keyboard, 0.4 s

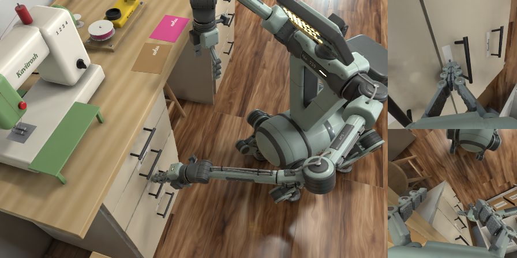R -10 727 800, 0 100 0, 45 0 -90, 116. L -218 1042 553, -75 61 25, 58 79 -19, 0. Camera 1577, -6 80 60, 100 8 0

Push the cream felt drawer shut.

L> a3 w1
